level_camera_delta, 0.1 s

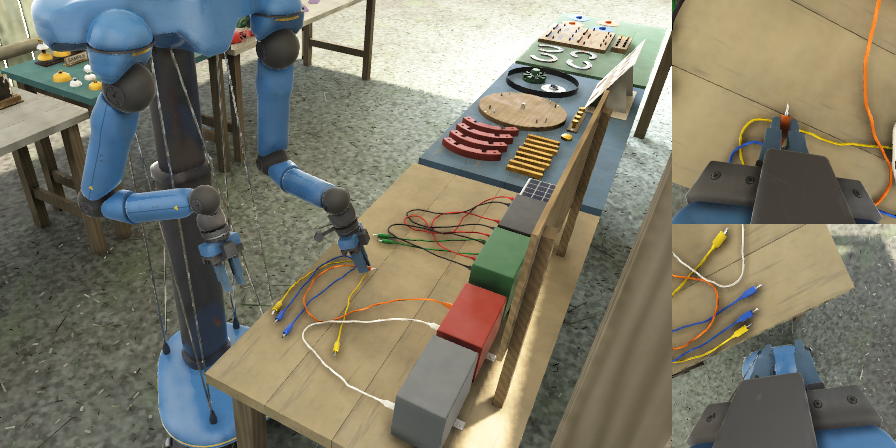R -227 962 1112, 29 91 -29, -71 0 -71, 30. L 116 1036 1286, 39 92 -10, -27 1 -96, 12. Base. Camera 1079, 2 57 82, 100 -4 0

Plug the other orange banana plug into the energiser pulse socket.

R500500500 L527466498500505501488 B500500500
